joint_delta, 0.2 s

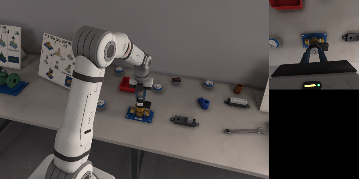R joints 4 26 106 1 48 164, 568 -31 145, 0 1 -100, 21 -98 -1, 29. Torso joints 537. Base. Camera -113 -298 849, 68 30 -67, 41 -91 1

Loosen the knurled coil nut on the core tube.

R500500501500501327471 B500500500
